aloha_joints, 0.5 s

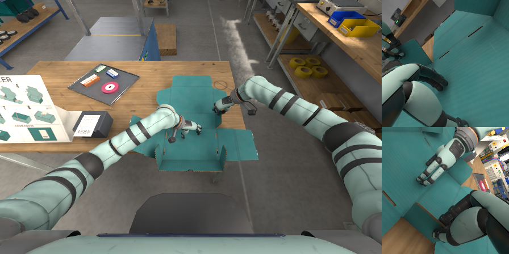R joints 54 45 -53 82 108 -65 -42, 530 -134 880, 19 0 -98, 2 100 0, 1, tips 13 30 105, 18 43 106, 4 43 105. L joints 39 23 -46 89 72 -71 -1, 447 -1 814, 1 -1 -100, -33 94 -1, 62, tips 13 -2 104, 17 -76 105, 4 -76 105. Torso joints 287. Base. Head 0 52. Camera 107 0 1403, 55 0 -84, 0 -100 0
[0.683, 0.399, -0.799, 1.561, 1.256, -1.233, -0.017, 0.77, 0.013, -0.002, 0.104, 0.017, -0.076, 0.105, 0.004, -0.076, 0.105, 0.940, 0.790, -0.920, 1.429, 1.890, -1.142, -0.734, 0.01, 0.013, 0.030, 0.105, 0.018, 0.043, 0.106, 0.004, 0.043, 0.105, 0.287, 0.000, 0.000, 0.000, 0.000, 0.908]

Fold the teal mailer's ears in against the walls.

[0.680, 0.393, -0.805, 1.541, 1.255, -1.226, -0.032, 0.75, 0.014, -0.004, 0.104, 0.017, -0.076, 0.105, 0.004, -0.079, 0.107, 0.856, 0.880, -0.917, 1.689, 1.664, -1.010, -0.620, 0.00, 0.018, 0.065, 0.084, 0.014, 0.017, 0.091, 0.004, 0.032, 0.098, 0.287, 0.000, 0.000, 0.000, -0.002, 0.905]
